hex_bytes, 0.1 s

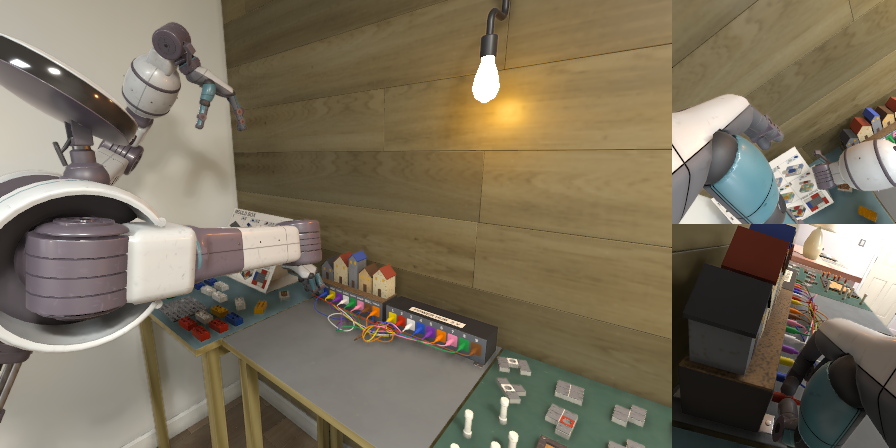R -84 538 1191, 31 95 7, 64 -15 -75, 0, tips 23 45 133, 27 69 136, 9 56 78. L -359 -78 1107, 0 100 0, -69 0 -73, 119, tips 21 14 152, 30 -130 154, 6 -130 154. Base. Camera 570, 0 22 98, 100 2 0

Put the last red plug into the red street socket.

81280580A800800800FF2800800800800800800800800800800800800800800800000800800800800800800800800800800800800
